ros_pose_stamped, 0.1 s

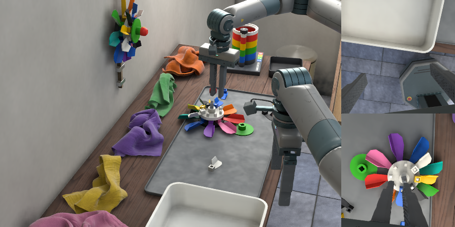R 609 -409 120, 1 0 -100, 89 -45 1, 18. L 492 231 228, 0 0 -100, 0 -100 0, 128. Camera 720 1312 1048, 2 -86 -51, -100 -3 0
right_pose: {position: {x: 0.6086, y: -0.4088, z: 0.1196}, orientation: {x: 0.852, y: 0.523, z: 0.002, w: 0.002}}
right_gripper: {position: 0.0180}
left_pose: {position: {x: 0.4916, y: 0.2307, z: 0.2277}, orientation: {x: -1.000, y: 0.000, z: 0.000, w: 0.001}}
left_gripper: {position: 0.1280}

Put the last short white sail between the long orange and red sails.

right_pose: {position: {x: 0.6150, y: -0.3245, z: 0.1349}, orientation: {x: 0.857, y: 0.516, z: -0.001, w: 0.001}}
right_gripper: {position: 0.0270}
left_pose: {position: {x: 0.4922, y: 0.2315, z: 0.2272}, orientation: {x: -1.000, y: 0.000, z: 0.000, w: 0.001}}
